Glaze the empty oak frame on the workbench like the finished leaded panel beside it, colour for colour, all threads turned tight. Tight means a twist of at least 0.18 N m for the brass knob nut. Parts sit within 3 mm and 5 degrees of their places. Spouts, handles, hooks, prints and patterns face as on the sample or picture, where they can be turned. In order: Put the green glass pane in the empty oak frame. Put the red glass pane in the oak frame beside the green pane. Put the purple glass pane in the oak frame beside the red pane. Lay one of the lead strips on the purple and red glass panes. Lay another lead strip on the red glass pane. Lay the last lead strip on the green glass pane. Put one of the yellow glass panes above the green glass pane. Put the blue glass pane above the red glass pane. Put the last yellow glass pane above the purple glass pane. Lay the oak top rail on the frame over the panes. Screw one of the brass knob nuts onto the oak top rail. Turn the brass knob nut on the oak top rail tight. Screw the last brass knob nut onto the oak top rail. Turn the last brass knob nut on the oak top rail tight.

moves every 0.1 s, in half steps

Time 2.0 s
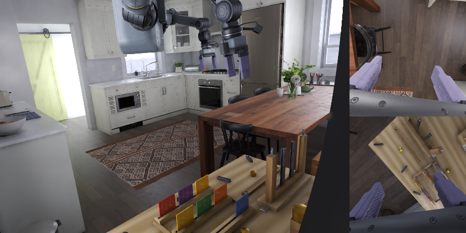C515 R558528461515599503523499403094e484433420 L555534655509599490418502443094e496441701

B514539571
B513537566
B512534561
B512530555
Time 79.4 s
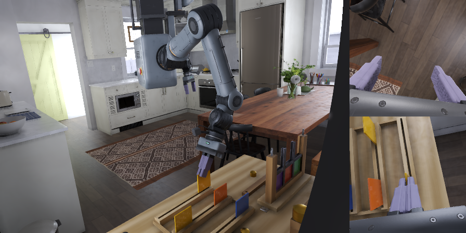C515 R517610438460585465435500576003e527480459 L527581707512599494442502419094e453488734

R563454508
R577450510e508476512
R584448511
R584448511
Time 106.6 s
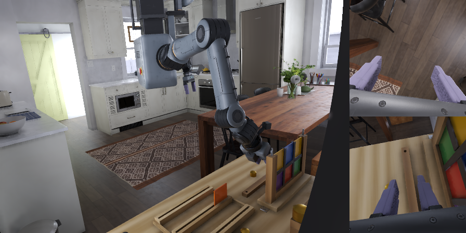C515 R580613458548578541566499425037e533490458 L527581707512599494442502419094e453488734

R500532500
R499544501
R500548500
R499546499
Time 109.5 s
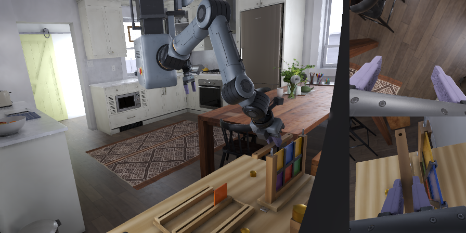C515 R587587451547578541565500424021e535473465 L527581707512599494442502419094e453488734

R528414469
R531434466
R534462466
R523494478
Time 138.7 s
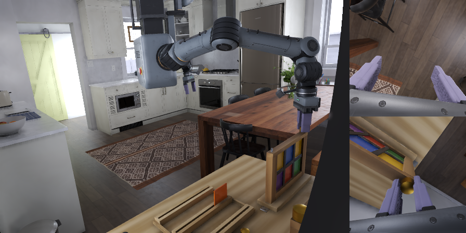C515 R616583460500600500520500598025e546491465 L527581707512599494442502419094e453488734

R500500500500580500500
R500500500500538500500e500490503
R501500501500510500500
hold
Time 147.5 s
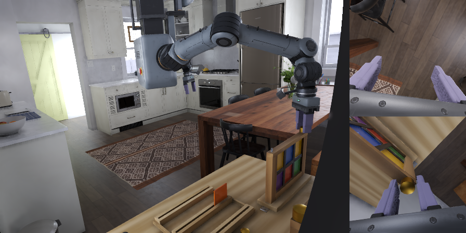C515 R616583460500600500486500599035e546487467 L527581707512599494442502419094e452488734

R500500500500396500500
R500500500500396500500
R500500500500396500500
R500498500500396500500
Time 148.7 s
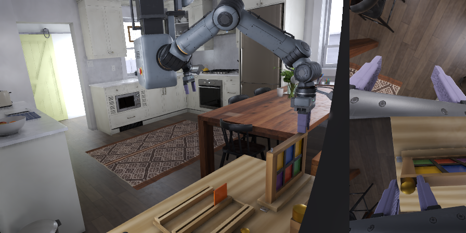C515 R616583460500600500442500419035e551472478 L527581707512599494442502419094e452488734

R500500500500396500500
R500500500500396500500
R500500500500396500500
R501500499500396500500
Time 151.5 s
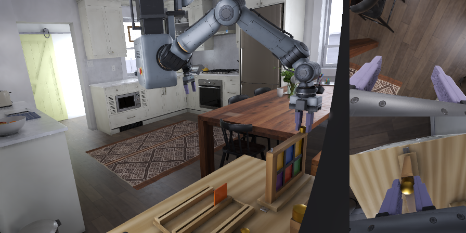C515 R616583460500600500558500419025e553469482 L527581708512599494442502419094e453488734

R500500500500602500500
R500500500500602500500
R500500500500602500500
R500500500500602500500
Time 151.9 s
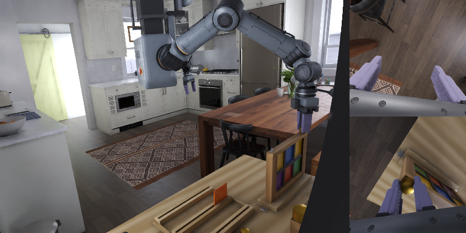C515 R616583460500600500484500401025e551474476 L527581707512599494442502419094e453488734

R500500500500604500500
R500500500500602500500
R500500500500602500500
R500500500500602500500
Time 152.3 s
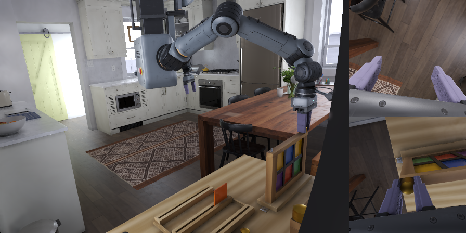C515 R616583460500600500419500441025e548479471 L527581707512599494442502419094e453488734

R500500500500602500500
R500500500500602500500
R500500500500602500500
R500500500500602500500
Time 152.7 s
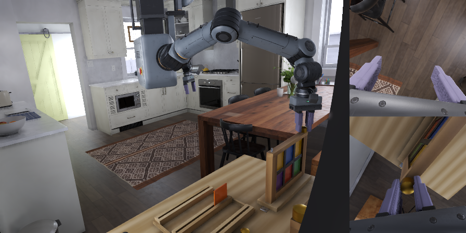C515 R616583460500600500401500515025e547484468 L527581707512599494442502419094e453488734

R500500500500602500500
R500500500500602500500
R500500500500604500500
R500500500500606500500
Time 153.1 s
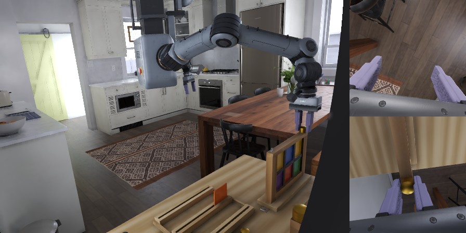C515 R616583460500600500439500580025e546488466 L527581707512599494442502419094e453488734

R500500500500582500500
R500500500500540500500
R500500500500512500500
hold
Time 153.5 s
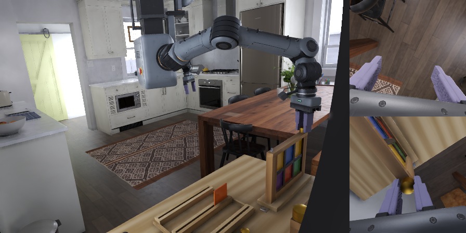C515 R616583460500600500472500596025e546490465 L527581707512599494442502419094e453488734

hold
R500500500500546500500
R500500500500582500500
R500500500500562500500
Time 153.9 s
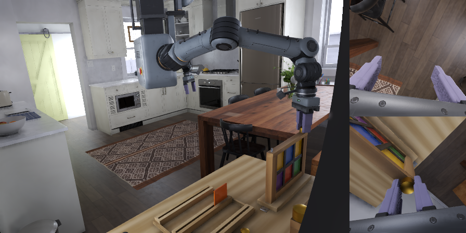C515 R616583460500600500502500600025e545491465 L527581707512599494442502419094e453488734

hold
hold
hold
R500500500500502500517
hold
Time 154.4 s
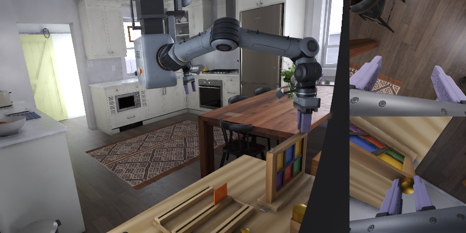C515 R616583460500600500512500599025e545491465 L527581707512599494442502419094e453488734

hold
hold
hold
hold
R500490500
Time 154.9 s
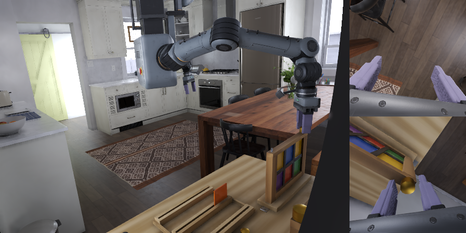C515 R616583460500600500512500599042e545491465 L527581707512599494442502419094e453488734

R500472500e499478504
R493460493500492500500e493464505
R478454477500478500500e474462496
R455462457500466500500e457472482
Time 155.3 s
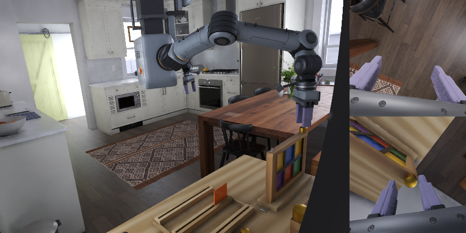C515 R613575457500600500505500600042e543485465 L527581708512599494442502419094e452488734

R439480442500458500500e445480475
R427498435501454501500e439482475
R421502429500452500500e438482476
R421500426499450501500
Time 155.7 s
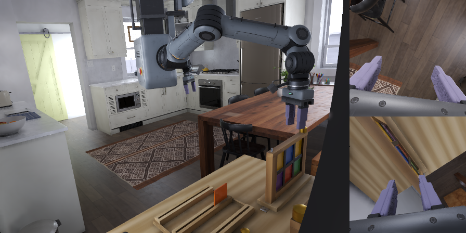C515 R599573443500600500471500596042e529481459 L527581707512599494442502419094e452488734

R421500426499450501500
R421502426500450500500
R420500425500450500500
R420502425499450501500
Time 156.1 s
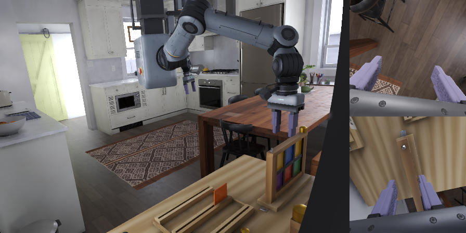C515 R581573427500600501437500578042e518474458 L527581707512599494442502419094e452488734

R421510426499448501500
R424522429500446500500
R427534432500444500500
R433550437500444500500
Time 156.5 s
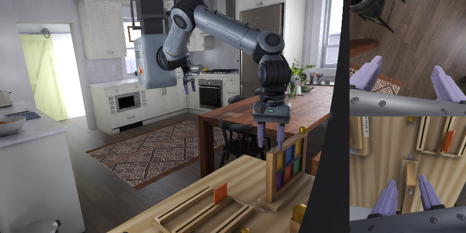C515 R565578412500600501411500546042e514472458 L527581707512599494442502419094e452488734

R439564445499446499500
R446576452499446499500
R454584459500448500500
R460590461499450501500
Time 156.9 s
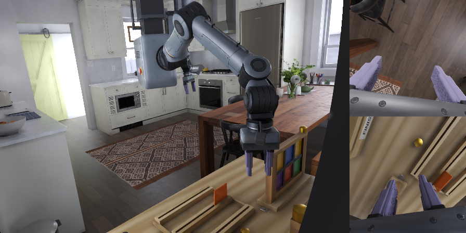C515 R552594401500600501400500507042e515480455 L527581707512599494442502419094e452488734

R461592462497450500500
R460590464499450499500
R461586465499454499500
R469574469499460499500
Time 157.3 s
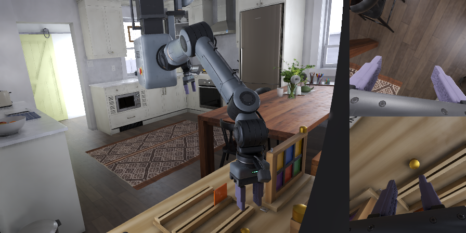C515 R544613393500600501405500470042e519496452 L527581707512599494442502419094e453488734

R479552478500472500500
R488530486500484500500
R495512493
R499504499
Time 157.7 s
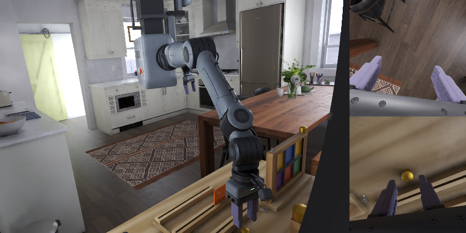C515 R540621389500600501410500456042e521504452 L527581707512599494442502419094e453488734

hold
hold
R501514499
R501530499499498499500
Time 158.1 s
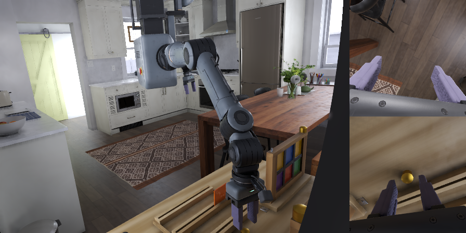C515 R541623389500600500410500456042e521505452 L527581707512599494442502419094e453488734

R501538501
R500534500
R500530500
R500526500
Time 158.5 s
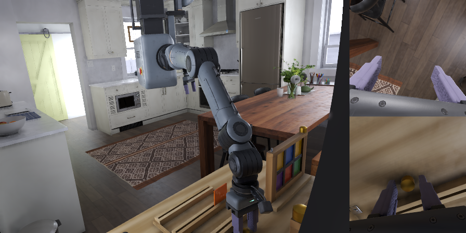C515 R541631389500600500411500455042e522513452 L527581707512599494442502419094e453488734

R500516500
hold
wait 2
R500500500500500500460
R500500500500500500460
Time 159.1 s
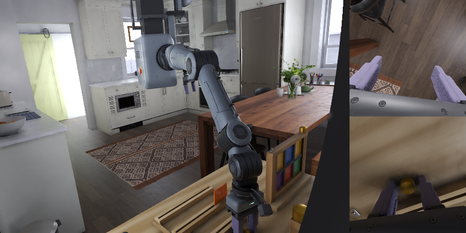C515 R541632389500600500411500455042e522515453 L527581707512599494442502419094e453488734

R500500500500500500460
hold
R500500500500500500467
hold
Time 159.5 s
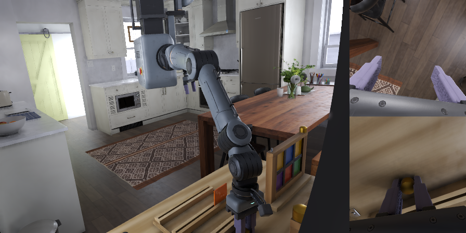C515 R541632389500600500411500455025e522515453 L527581707512599494442502419094e453488734

R500498500
R501484501500498500500
R504466504500492500500
R513450509499472501500
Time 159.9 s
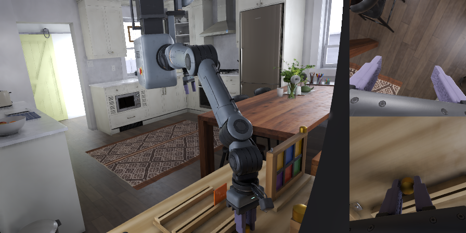C515 R541627390500600500413500450025e522510452 L527581707512599494442502419094e453488734

R522442520500450500500
R527434527501436501500
R527430530501430501500
R530428530501428501500
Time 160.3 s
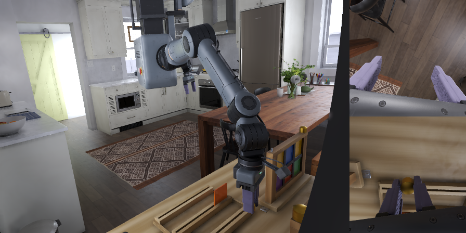C515 R547613396500600499447500415025e521495453 L527581707512599494442502419094e453488734

R530428532500428500500
R530430532500428500500
R530430530501428501500
R531428531501428501500
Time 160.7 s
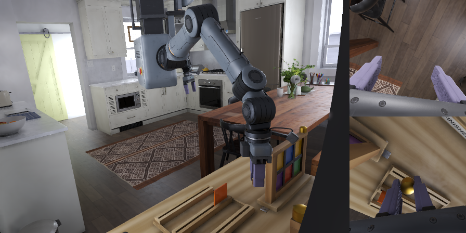C515 R554597403500600499499499400025e524479458 L527581707512599494442502419094e453488734

R531428531503428500500
R530430530503428500500
R529430531500428500500
R532432534500428500500
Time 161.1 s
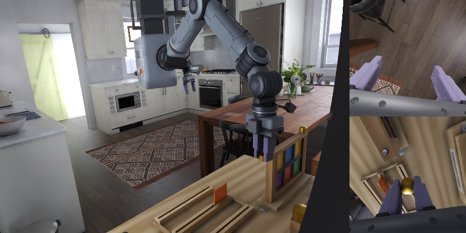C515 R561581410500600499552499415025e529465467 L527581707512599494442502419094e453488734

R534440534501430501500
R536464535501434501500
R535490536500444500500
R524512527501464499500
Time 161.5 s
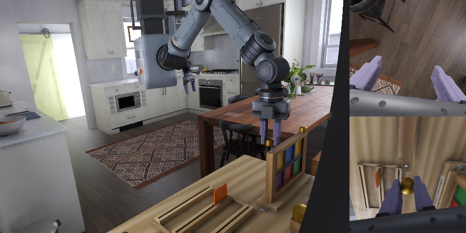C515 R568575417500600499584500446025e535458475 L527581708512599494442502419094e453488734

R513520512501486499500
R504516504
R501504501500500500500
hold
hold
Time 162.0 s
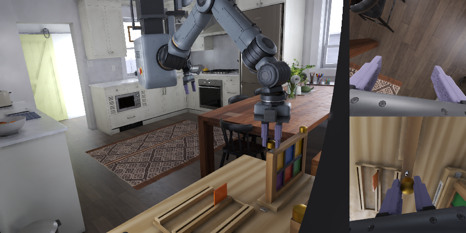C515 R569578418500600500586500449025e537460475 L527581707512599494442502419094e453488734

R503502505
R508504512
R508504515
R508504512
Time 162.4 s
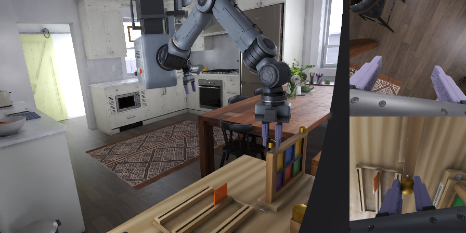C515 R570578421500600500586500449025e537459476 L527581708512599494442502419094e453488734

R505506507
R500510503
R500510500
R500508500
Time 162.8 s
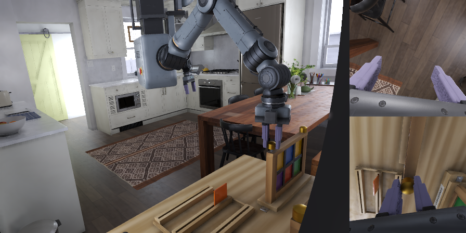C515 R571580421500600500586500449025e538460475 L527581707512599494442502419094e453488734

hold
R500502500
hold
hold
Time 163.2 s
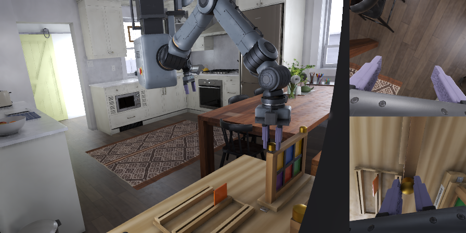C515 R571581421500600500586500449025e538461475 L527581707512599494442502419094e453488734

R500506500
R500510500500506500500
R500508500500544500500
R500504500500584500500
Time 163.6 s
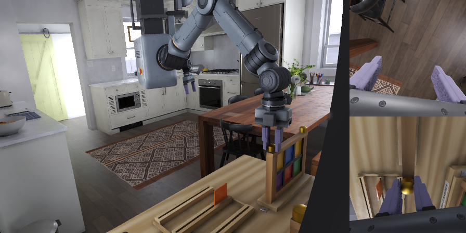C515 R571582421500600500573500431025e537461474 L527581707512599494442502419094e453488734

R500504500500602500500
R500504500500606500500
R499504501500606500500
R499504501500606500500
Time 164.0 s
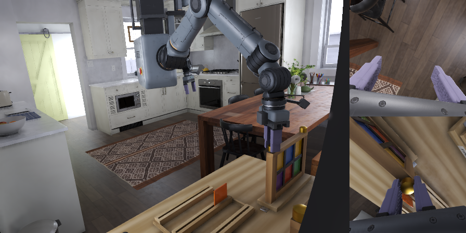C515 R571582421500600500502500400025e530463469 L527581707512599494442502419094e453488734

R499504501500606500500
R499504501500606500500
R499504501500606500500
R499504501500606500500
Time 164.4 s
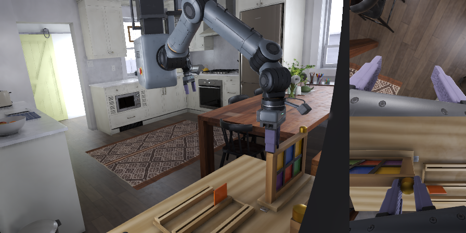C515 R571582421500600500430500428025e523466464 L527581707512599494442502419094e453488734

R499504501500604500500
R499504501500604500500
R499504501500606500500
R499504501500606500500
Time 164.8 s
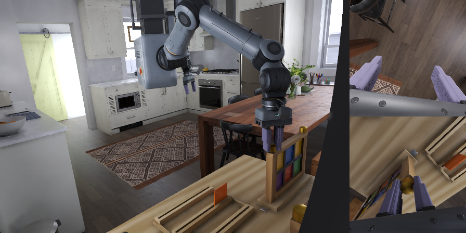C515 R571582421500600500400500499025e518471460 L527581707512599494442502419094e453488734

R499504501500606500500
R499504501500606500500
R499504501500606500500
R499504501500606500500
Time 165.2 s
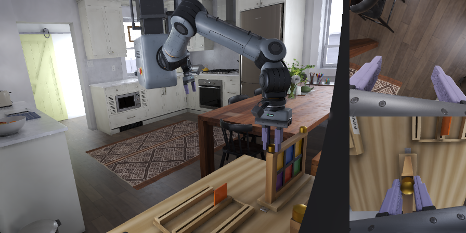C515 R571582421500600500430500571025e514476456 L527581707512599494442502419094e453488734

R500504503500606500500
R500504503500604500500
R500504503500604500500
R500504503500606500500
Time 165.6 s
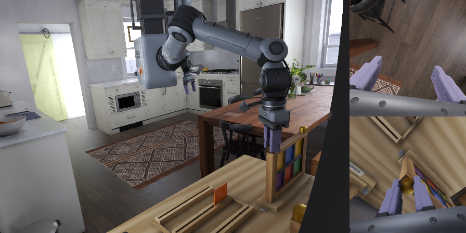C515 R571582421500600500501500600025e511481454 L527581707512599494442502419094e453488734

R500504503500606500500
R500504503500606500500
R500504503499606499500
R500504503499598499500
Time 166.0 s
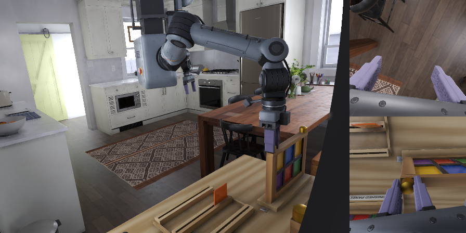C515 R571582421500600500572500570025e509486452 L527581707512599494442502419094e453488734

R500504503500560500500
R500504503500522500500
hold
hold
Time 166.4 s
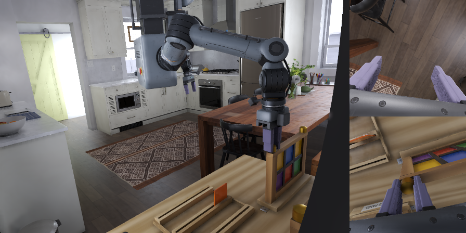C515 R571582421500600499583500555025e508487452 L527581707512599494442502419094e453488734

R499504501501500501510
R499504501501500501509
hold
hold
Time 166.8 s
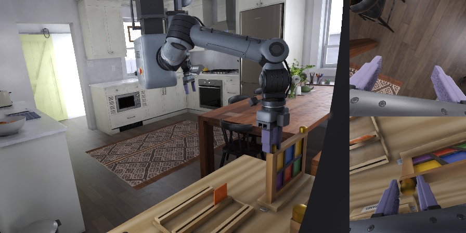C515 R571583422500600500583500555034e508488452 L527581708512599494442502419094e453488734

R500500500500492500500
R501500499500454500500
R501500499500416500500
R500498500500398500500
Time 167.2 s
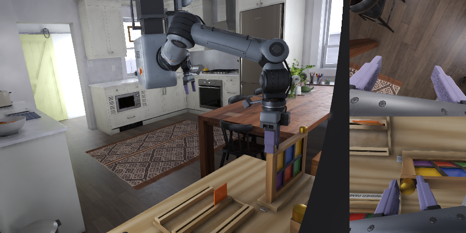C515 R571583421500600500552500585034e509486452 L527581707512599494442502419094e453488734

R500498500500394500500
R500500500500394500500
R500500500500394500500e512472511
R500500500500394500500
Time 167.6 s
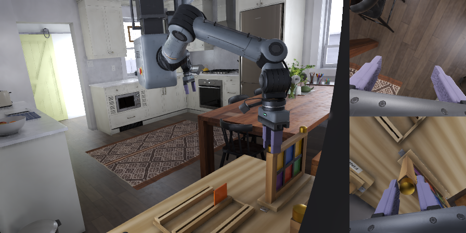C515 R571583421500600500474500597034e511481454 L527581707512599494442502419094e453488734

R501498499500394500500
R501500499500396500500
R500500500500396500500
R500500500500394500500
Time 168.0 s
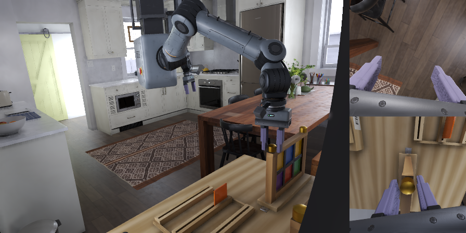C515 R571583421500600500413500549034e514475457 L527581707512599494442502419094e453488734

R500500500500394500500
R500498500500394500500
R500498500500394500500
R500500500500394500500
